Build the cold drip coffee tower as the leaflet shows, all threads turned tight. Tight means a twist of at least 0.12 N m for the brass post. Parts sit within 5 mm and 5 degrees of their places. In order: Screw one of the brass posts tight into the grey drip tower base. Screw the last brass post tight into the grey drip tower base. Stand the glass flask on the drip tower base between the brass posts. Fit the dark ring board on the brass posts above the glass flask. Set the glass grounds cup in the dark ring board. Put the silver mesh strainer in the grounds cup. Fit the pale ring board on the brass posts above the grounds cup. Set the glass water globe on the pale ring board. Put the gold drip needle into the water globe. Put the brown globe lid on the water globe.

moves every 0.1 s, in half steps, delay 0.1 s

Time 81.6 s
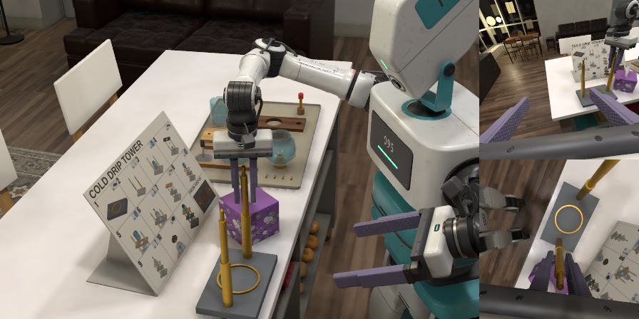C531 R489718563500600500401500489025e505659636 L532679465416542534537500593128e607723435

R500500500500392500500
R500500500500392500500
R500502500501390498500
R500500500501390498500
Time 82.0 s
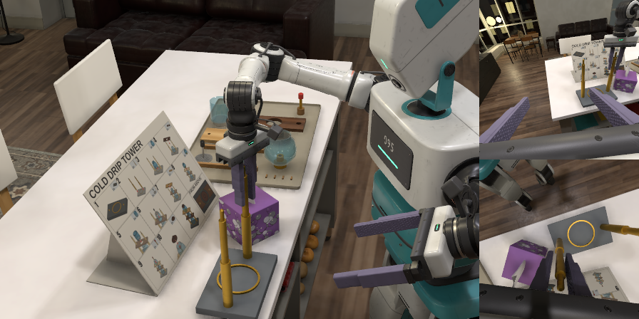C531 R489718563500600500441500419025e504662636 L532679465416542534537500593128e607723435

R500500500500392500500e498508499
R500500500499392502500
R500500500500390500500
R500500500500390500500
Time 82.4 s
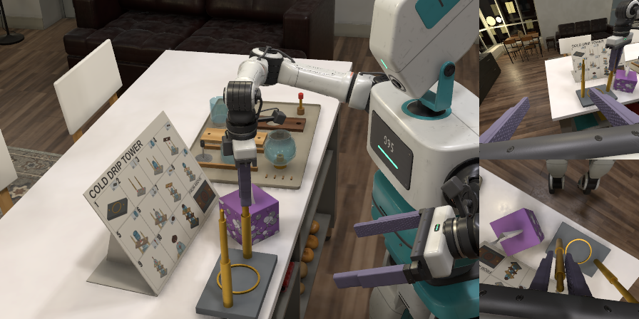C531 R489718563500600500510500401025e503665636 L532679465416542534537500593128e607723435

R500500500500392500500
R500500500502400501500
R500500500502436501500e500500500
hold
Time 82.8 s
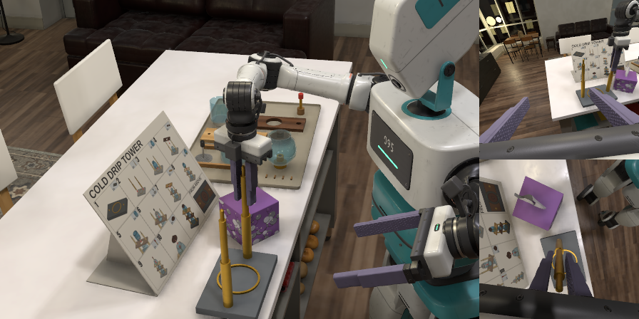C531 R489718563500600500582500443025e503668635 L532679465416542534537500593128e607723435

hold
hold
R500500500500500500474
hold
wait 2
